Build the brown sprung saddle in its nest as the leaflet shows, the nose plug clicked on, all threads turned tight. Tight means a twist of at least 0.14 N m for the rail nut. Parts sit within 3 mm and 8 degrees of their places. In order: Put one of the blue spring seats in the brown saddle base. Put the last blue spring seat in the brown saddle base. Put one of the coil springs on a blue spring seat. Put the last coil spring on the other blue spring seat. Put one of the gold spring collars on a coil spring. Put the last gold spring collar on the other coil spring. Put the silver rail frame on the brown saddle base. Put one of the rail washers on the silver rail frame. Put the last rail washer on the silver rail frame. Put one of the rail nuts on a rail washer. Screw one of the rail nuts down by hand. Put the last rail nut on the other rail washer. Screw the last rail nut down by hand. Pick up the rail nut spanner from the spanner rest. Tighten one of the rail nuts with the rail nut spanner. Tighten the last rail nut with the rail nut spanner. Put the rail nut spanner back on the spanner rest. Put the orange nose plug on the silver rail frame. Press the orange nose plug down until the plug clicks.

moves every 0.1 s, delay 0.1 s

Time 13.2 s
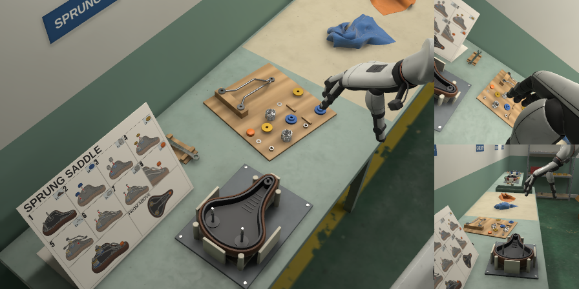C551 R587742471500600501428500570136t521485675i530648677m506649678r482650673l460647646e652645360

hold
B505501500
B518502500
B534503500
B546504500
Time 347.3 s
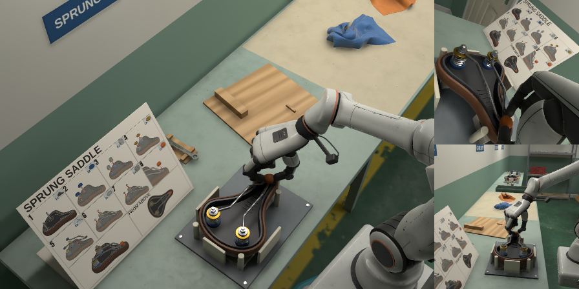C551 R536790459496600500400496497011t524544654i525587657m509564589r486561579l469559572e620687383

Ri500502499
Rt500498500i500502500
hold
Rt500499500i499502500m500499507r500499502l500499502
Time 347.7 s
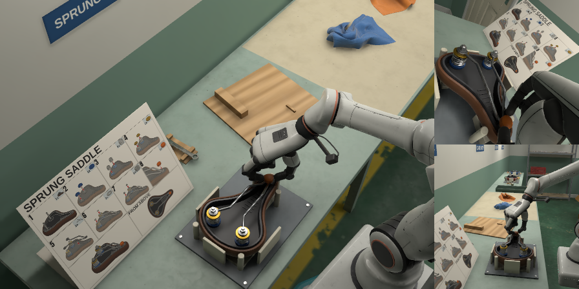C551 R536790459496600500400496496013t524542654i525590656m509564589r486561579l469559572e620687383

Rm500497510r500497509l501497508
Rm500498511r500498506l501498506
Ri500501500m500500508r500499504l502497505
Rm500501506r500498505l501498504
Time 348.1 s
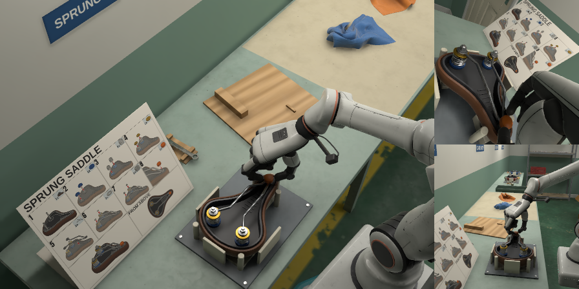C551 R536790459496600500400496496014t524541654i524592656m509561601r486558587l470556579e620687383

hold
Rm500500502r500499504
Rr500500503l500501502
R500497500r500501502
R501493500r500501502l500501502
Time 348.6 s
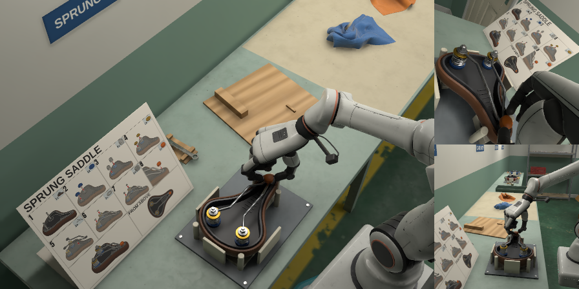C551 R536790459496600500400496497014t524541654i525592656m509561605r486556593l470555583e620687383

R501487501
R500480501
R500478500
R500480500
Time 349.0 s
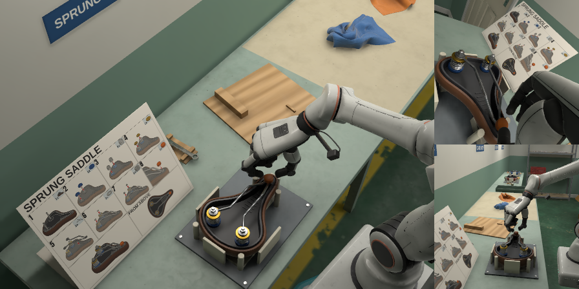C551 R536785459496600500400496497014t524541654i525592656m509561605r486557594l470556585e621688381

R501487500
R500494500
hold
hold
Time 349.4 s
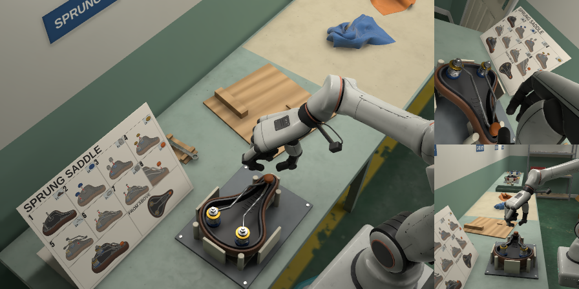C551 R536779459496600500400496496014t524541654i525592656m509561605r486557594l470556585e623689379

hold
Rt505503502i499505503m500500502
Rt535520503i497530511m499500520r500499507l501500502
Rt560545492i501569507m496541565r498510545l499501523
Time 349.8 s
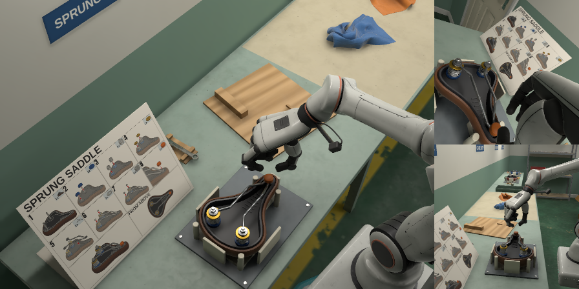C551 R536779459496600500400496496014t536546657i523602662m509560611r486557596l470556585e622688379

Rt560567472i506593484m496616562r491567575l490531557
Rt529576455i515574472m499643518r490630546l476590551
Rt496563456i513538475m501603478r492627499l472608513
Rt485535475i508512488m501541476l483576483
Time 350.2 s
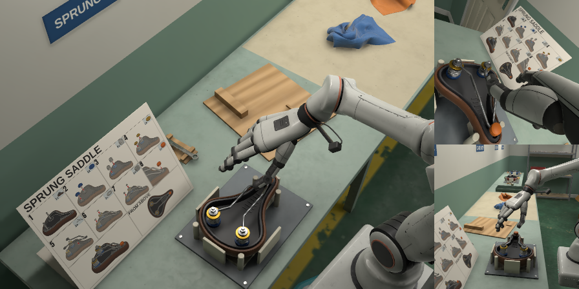C551 R536779459496600500400496496050t598623622i533697645m505691667r477657669l452617649e622688380

Rt490511494i501498502m500507494r500519487
Rt497490509i491468527m499469519r500491507l501503497
Rt492469518i487421543m499401521r503435525l503475515
Rt476450516i489387531m502364472r508377495l515415511
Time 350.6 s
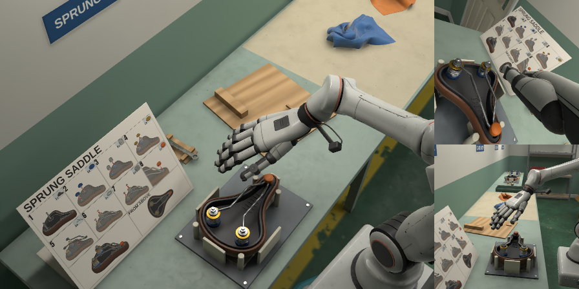C551 R536779459496600500400496496012t580632619i528667669m505666676r476674662l444659634e622688379

Rt459440501i496408510m504396434r509382441l523395471
Rt459449489i501452497m504457438r506434430l519425444
Rt475472490i501486497l511478452
Rt490488497i500496499m500499492r501498489l504498482
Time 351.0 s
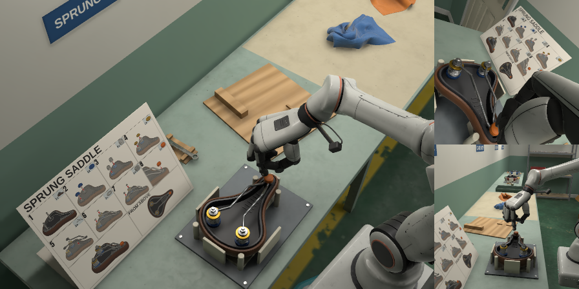C551 R536779459496600500400496496000t535568616i524576679m509562609r486556602l467555593e623689379

Rt495495498i500493498m500500497r500500492l501500492
R501501501i500494498r500501494
R501504501i501495499l500500496
R501506501
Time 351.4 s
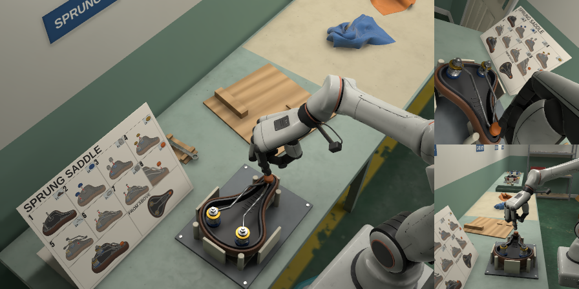C551 R536780459496600500400496496000t530563614i524570677m509562606r486557594l468555586e622688380

R501506501i500498500
R501504500i500499500
hold
R500500500
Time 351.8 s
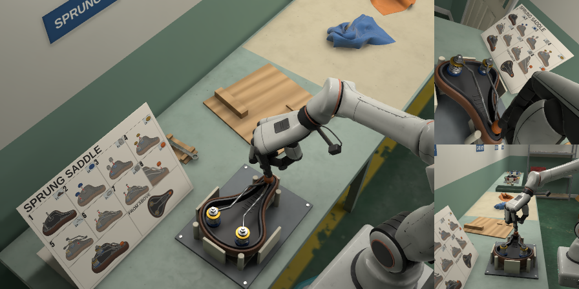C551 R537782459496600500400496496000t530563614i525568677m509562606r486557594l468555585e622688380

hold
hold
R500501500
R500504500
R501506500
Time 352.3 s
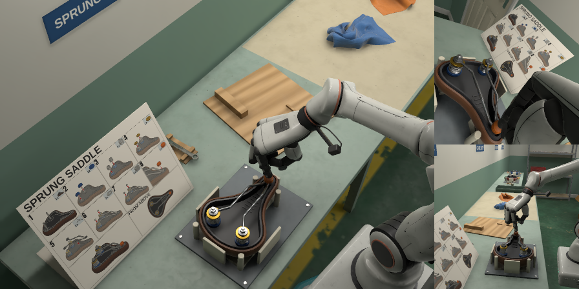C551 R536782459496600500400496497000t530563614i525567677m509562606r486557594l468555585e622688380

R501509500
R501511500
R502512501i499502501
R503513501
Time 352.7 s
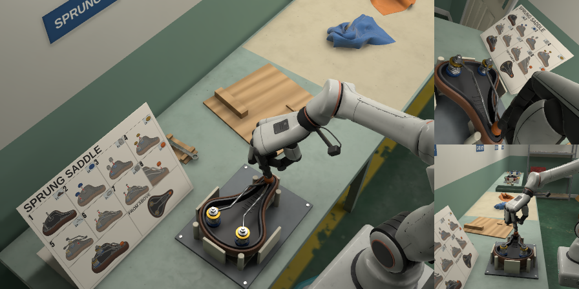C551 R536783459495600500400495497000t530563614i525565676m509562606r486557594l468555585e621688381

R503514500i499505501
R502514500
R502514500i499505502
hold
R503514500
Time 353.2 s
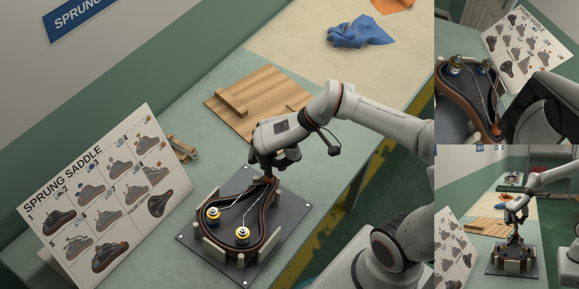C551 R536783459495600500400495497000t530562614i525564675m509562606r486557594l468555585e621688381

Ri498507502
hold
Ri498507502
R503510500i498508503
R503502500
R502488501i498509503
R501470503500500499500i499506502
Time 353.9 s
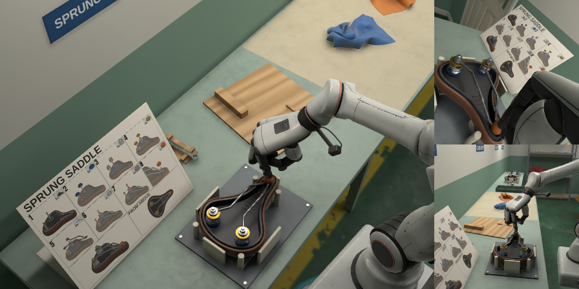C551 R537782459496600500400496496000t530563614i524569677m509562606r486557594l468555585e622688380

R501456510i500499500
R503453520i501495499
R504458529
R504467537
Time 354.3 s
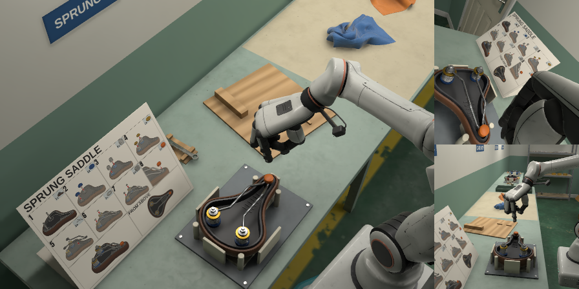C551 R537764465496600500400496497000t530563614i524570677m509562606r486557594l468555585e620688381

R504477536
R504486528
R503491518i500501500
hold
